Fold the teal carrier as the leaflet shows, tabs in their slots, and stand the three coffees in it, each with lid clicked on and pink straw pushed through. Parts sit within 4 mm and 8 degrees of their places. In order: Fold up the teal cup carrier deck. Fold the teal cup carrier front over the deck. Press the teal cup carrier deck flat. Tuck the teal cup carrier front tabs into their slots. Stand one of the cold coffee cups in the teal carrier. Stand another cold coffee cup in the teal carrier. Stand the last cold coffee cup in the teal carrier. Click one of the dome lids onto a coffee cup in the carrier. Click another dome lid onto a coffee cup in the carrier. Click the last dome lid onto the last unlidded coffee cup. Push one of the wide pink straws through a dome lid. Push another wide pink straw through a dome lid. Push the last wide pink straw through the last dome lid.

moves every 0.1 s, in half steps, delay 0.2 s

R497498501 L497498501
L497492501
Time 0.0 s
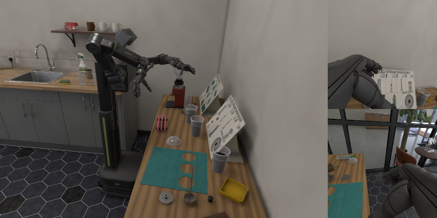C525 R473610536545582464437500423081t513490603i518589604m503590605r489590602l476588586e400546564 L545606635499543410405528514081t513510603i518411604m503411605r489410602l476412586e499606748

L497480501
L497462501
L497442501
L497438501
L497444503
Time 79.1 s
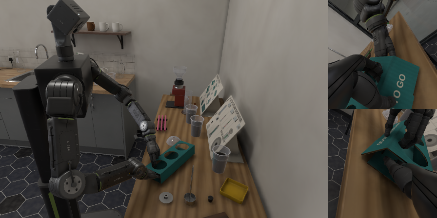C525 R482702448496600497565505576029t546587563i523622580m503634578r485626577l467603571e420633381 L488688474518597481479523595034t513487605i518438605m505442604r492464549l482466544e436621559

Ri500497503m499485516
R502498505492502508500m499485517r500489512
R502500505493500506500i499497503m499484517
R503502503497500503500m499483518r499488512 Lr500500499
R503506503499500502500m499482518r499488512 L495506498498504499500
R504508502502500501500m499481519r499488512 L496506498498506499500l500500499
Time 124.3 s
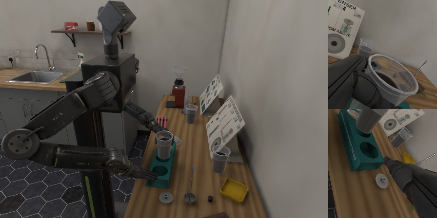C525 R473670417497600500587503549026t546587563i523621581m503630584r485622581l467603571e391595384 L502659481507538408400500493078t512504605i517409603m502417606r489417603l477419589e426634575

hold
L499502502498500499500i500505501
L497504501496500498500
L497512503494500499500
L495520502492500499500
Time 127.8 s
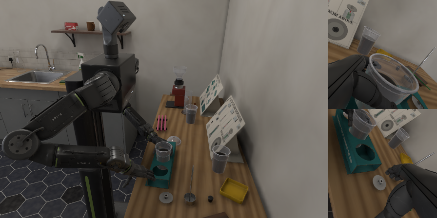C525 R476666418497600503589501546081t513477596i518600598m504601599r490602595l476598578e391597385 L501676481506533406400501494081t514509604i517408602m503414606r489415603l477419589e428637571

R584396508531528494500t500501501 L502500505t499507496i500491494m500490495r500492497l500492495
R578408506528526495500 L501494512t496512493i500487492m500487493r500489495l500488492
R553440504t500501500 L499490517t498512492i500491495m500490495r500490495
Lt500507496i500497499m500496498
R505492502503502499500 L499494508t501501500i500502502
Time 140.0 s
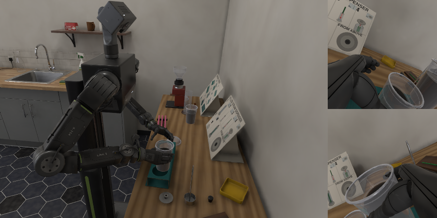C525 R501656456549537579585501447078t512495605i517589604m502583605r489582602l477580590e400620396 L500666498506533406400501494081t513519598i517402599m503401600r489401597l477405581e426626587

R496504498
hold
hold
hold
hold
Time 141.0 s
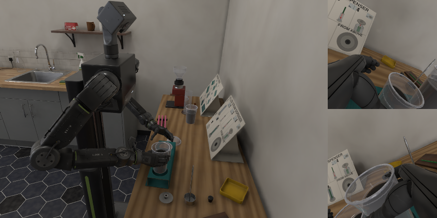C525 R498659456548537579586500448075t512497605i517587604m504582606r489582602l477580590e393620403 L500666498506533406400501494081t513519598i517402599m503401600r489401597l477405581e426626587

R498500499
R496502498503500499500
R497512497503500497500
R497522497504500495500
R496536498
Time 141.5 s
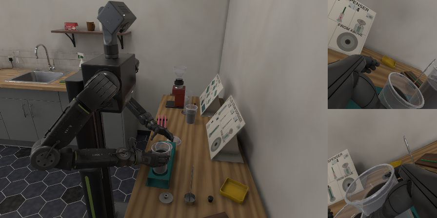C525 R498659456548536580586500448075t512497605i517587604m504582606r489582602l477580590e393620404 L500666498506533406400501494081t513519598i517402599m503401600r489401597l477405581e426626587

R496546500
R497554501
R500556500e502524575
R501552498i500495502m500489500e508522562
R501544498e510518542
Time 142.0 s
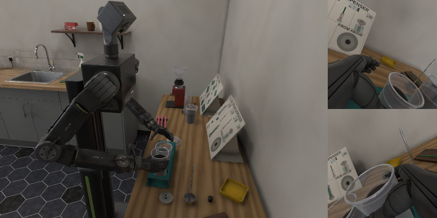C525 R497668456549534580586499448075t512497605i518587604m504582606r489582602l477580590e389624419 L500666498506533406400501494081t513519598i517402599m503401600r489401597l477405581e426626587

R498530499e508510517
R498518499e505506502
R498508499e503502497
Re502500495
hold
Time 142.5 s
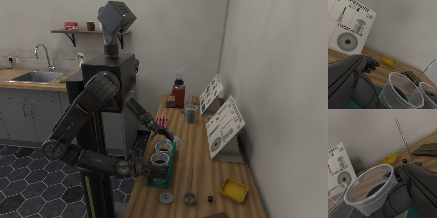C525 R497676455549534580586499448077t511496605i518589604m503582606r489581602l477580590e391628427 L500666498506533406400501494081t513519598i517402599m503401600r489401597l477405581e426626587

hold
hold
R500500500t502513502i500494502m500492500r500497500l500501500 L504496515500494500500t500501499i500499499m500499499r500499499l500498498
Rt500504501i500498501m500497500r500499500 L510490533500488500500
Rt500499500i500501500m500501500r500501500 L519482565500478500500t500501500
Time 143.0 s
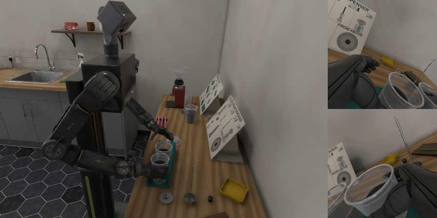C525 R497676455549534580586499448077t511496605i518589604m503582606r489581602l477580590e391628427 L500666498507533406400501493081t513519598i517402599m503401600r489401597l477405581e426626587

Ri500500499m500502500r500502500l500501500 L526474590500470500500
Rt500501500i500500499m500502500r500502500l500502499 L531468612499464502500
R499498497t500501500i500500499m500502500r500503500l500502499 L536466623501460503500
R497494492t501498500i500507496m500507499r500507500l500506497 L538468628501458503500
R490486483t501490495i500512491m500514495r500514495l500512493 L537472630502456501500
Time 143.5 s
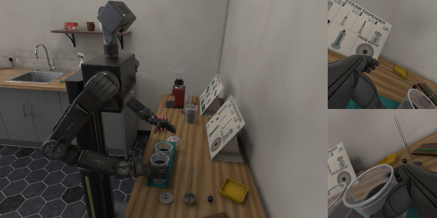C525 R497676455549534580586499448081t511490603i517592603m503584606r489583602l477581589e391628427 L505661514523533409403501476081t513520598i517401598m503400599r489400596l477405581e418621588

R480474467t500488493i501515488 L537478630500454500500
R471464452t501492495i501508493m500508496r501509495 L539486631500454500500
R466458443t501498499i501500500l500504497 L540492631500454500500
R467456442i500495505l499504497 L540498631502456501500
R473464453i500494505 L540500631502456501500
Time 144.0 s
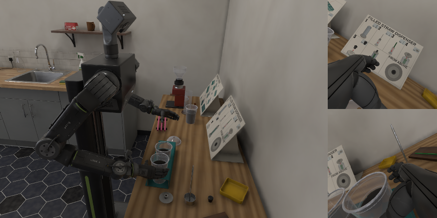C525 R494671450549535580586499448081t512479597i518606593m503598601r489598597l477593582e388624423 L514656542549534420415500447081t513520598i517401598m503400599r489400596l477405581e408616585

R480472465i500495503 L542502632501456503500
R490484483 L542504632501454503500
L542508632501454503500
L541516630502454501500e530550461
L542524628500454500500
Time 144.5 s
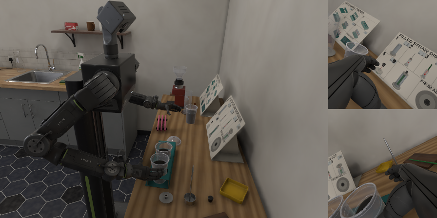C525 R489665442549535580586499448081t513480599i518598599m503599601r490599597l476596580e383617417 L523656570571536439435499424081t513520598i517401598m503400599r489400596l477405581e406619579

L543534626502454501500
R501500498 L541538625501454503500
L541540621501456503500
L538538613501460503500
L530532590499466502500
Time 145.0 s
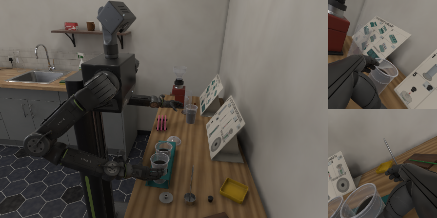C525 R489665442549534580586499448081t513480599i518598599m503599601r490599597l476596580e383617417 L532662598586536464462500408081t513520598i517401598m503400599r489400596l477405581e415630572

L522524564499474502500
L513514536
hold
hold
hold
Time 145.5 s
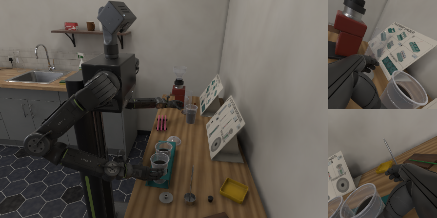C525 R489665441549534580586499448081t513480599i518598599m503599601r490599597l476596580e383617417 L538668614591537481480499402081t513520598i517401598m503400599r489400596l477405581e427638567

hold
hold
L503500499
R501500498
R502502496 L503500499
hold
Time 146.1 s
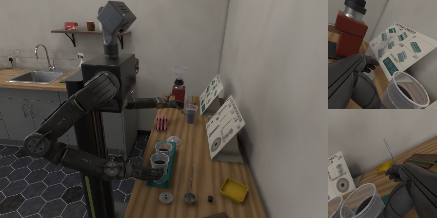C525 R489665441549534580586499448081t513480599i518598599m503599601r490599597l476596580e383617417 L538668614591537482481499402081t513520598i517401598m503400599r489400596l477405581e428638567

L502498501
R500500500
hold
hold
L511504496
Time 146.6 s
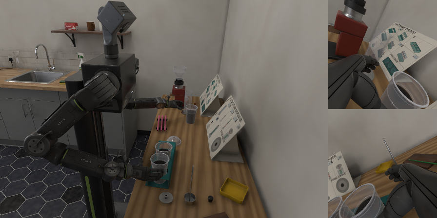C525 R489665441549534580586499448081t513480599i518598599m503599601r490599597l476596580e383617417 L538668615591537482481499402081t513520598i517401598m503400599r489400596l477405581e429638567

L522510494502500501500
L542520490
L557528486
L566532483
L566532483
L556528487
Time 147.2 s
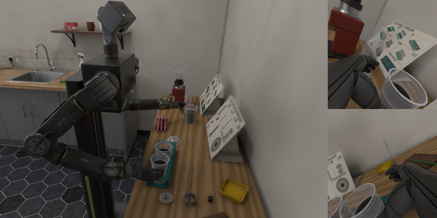C525 R489665441549534580586499448081t513480599i518598599m503599601r490599597l476596580e383617417 L544671613591538482481500402081t513520598i517401598m503400599r489400596l477405581e434640566

L546522490
L532516492
L522510494
hold
hold
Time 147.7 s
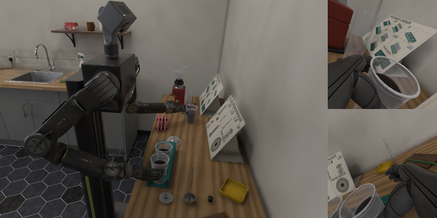C525 R489665441549534580586499448081t513480599i518598599m503599601r490599597l476596580e383617417 L555676611591538482480500402081t513520598i517401598m503400599r489400596l477405581e447643563

L500500500
L500500500
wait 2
Lt500495503i500505503m500504503r500504503l499510507
hold
Li500505503m500504503r500505503l500508505
Li500499500m500505503r500506503l500504502
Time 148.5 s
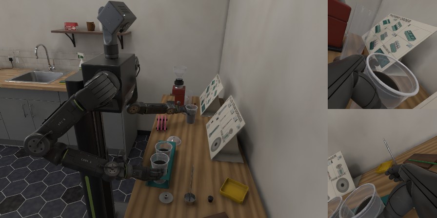C525 R489665441549534580586499448081t513480599i518598599m503599601r490599597l476596580e383617417 L557677611591538482481500402081t513520599i517402599m503401600r489401597l477407582e449643562

Lt500495502i500499499m500505503r500506503l500504502
Lt500494503m500505503r500505502l500505502
Lm500505501r500505501l500505502
Lt501500500m500506501r500505500l500501500
Li500499500m500505500r500505500
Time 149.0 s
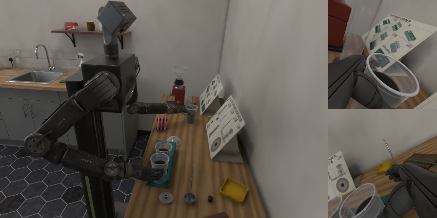C525 R489665441549534580586499448081t513480599i518598599m503599601r490599597l476596580e383617417 L557677611591538482481500402081t512513602i517404600m503409605r489410602l477420590e449643562

Lm500505500r500505500
Lm500505500r500506500
Lm500505500r500506500
Lt499498501i500502501m500501500r500498500l499493497
Lt499489503i500506502m500501500
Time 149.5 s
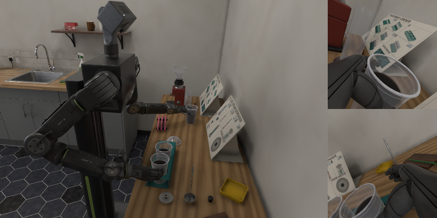C525 R489665441549534580586499448081t513480599i518598599m503599601r490599597l476596580e383617417 L557677611591538482481500402081t513513602i517403600m503416605r489417602l477423591e449643562

Lt500479504i500510503m500504500
Lt501475504i500511503m500507500r500501500
Lt501481503i500508503m500511501r500504501
Lt500481503i500510504m500516500r500507501l500501501
hold
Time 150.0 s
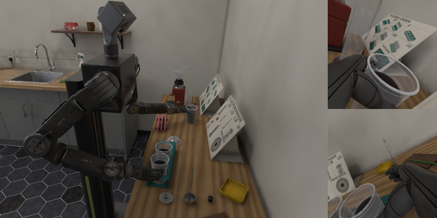C525 R489665441549534580586499448081t513480599i518598599m503599601r490599597l476596580e383617417 L557677610591538482481500402079t513504604i517410602m503415605r489415602l476416588e449643562

Lm500513499r500504501
Lt500478503i500508502r500503500
L501500498500500500500
L500498500
L500490500
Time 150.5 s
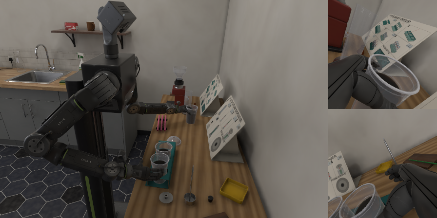C525 R489665441549534580586499448081t513480599i518598599m503599601r490599597l476596580e383617417 L557677611591538482481500402078t513506605i518412604m503418606r489418603l476417589e449643562

L501480498t500480502r500504500l500499500
L501456492501502503500
L500436480499506506500
L500414461499514513500r501506501l500502501e461484540
L501404439499522517500e457476562
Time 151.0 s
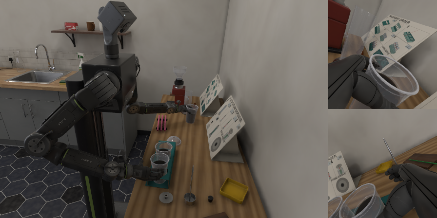C525 R489665441549534580586499448081t513480599i518598599m503599601r490599597l476596580e383617417 L557675610591538482481500402076t512504605i517413604m502418605r489418602l476417588e448643562

L500404421499530522500e460466576
L499414408497536523500e470460583
L496436400496540524500e479456583
L493458396497544523500e487456579
L487482396497546521500e492456573
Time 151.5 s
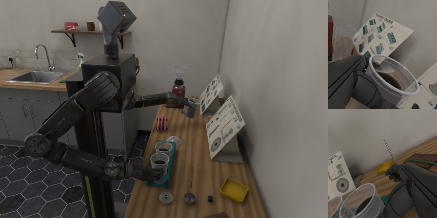C525 R489665441549534580586499448081t513480599i518598599m503599601r490599597l476596580e383617417 L557657598582549469466496406076t512504605i517413604m502418605r489419602l476419589e440639573

L482494396496546518500e495458566
L478502396495546515500i499506502m502512500r501505500l500501500e500458559
L475504397494548513500
L470502399495548511500
L467500400496548509500
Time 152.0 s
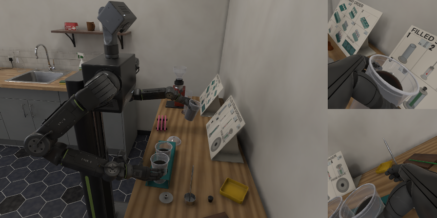C525 R489665441549534580586499448081t513480599i518598599m503599601r490599597l476596580e383617417 L554653575560558445441487421076t512504605i517413604m503418605r489419602l477419590e438631586

L464496403494548508500
L461494404493548506500
L458490407492548503500t502483503r500505501l500499500
L454486410493548501500
L451482413492548499500
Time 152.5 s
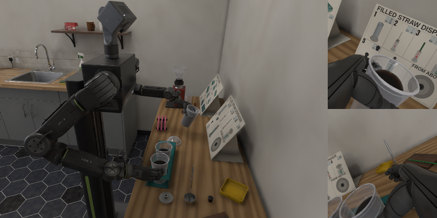C525 R489665441549534580586499448081t513480599i518598599m503599601r490599597l476596580e383617417 L546653554534559427419480446076t512504605i517412604m503418606r489419602l477420589e440623596

L450480415492548499500t501480503i500506502r500503500e534446546
L447482418490548498500e539448541
L446486419489546495500e543450536
L443494425488546493500e544456530
L442504429486544492500t500482502i500508502r501505501l500501500
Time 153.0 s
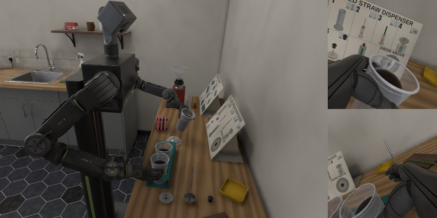C525 R489665441549534580586499448081t513480599i518598599m503599601r490599597l476596580e383617417 L535650535507555417405478478079t513506605i517411604m503418606r489418602l477419589e446614604

L440514432485544489500
L439524436485542489500
L439530440486542487500
L437532444484542486500
L437530448482540486500
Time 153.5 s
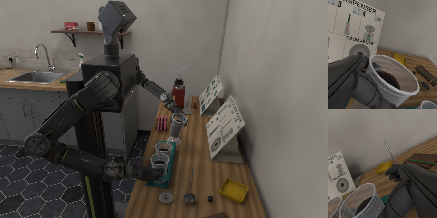C525 R489665441549534580586499448081t513480599i518598599m503599601r490599597l476596580e383617417 L522652519482547413402484511076t513504605i517413604m503418606r489419603l477420589e454608608

L440526452480536485500
L451520463484528486500
L466516474489520491500
L480510485493512495500
L492504494
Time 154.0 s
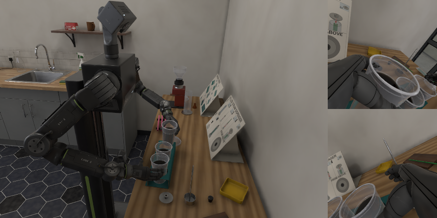C525 R489665441549534580586499448081t513480599i518598599m503599601r490599597l476596580e383617417 L509658509463539416408496539076t513504605i517413604m503419606r489419603l477420589e448620599

hold
hold
Li500504501m500512499l500499500
hold
hold
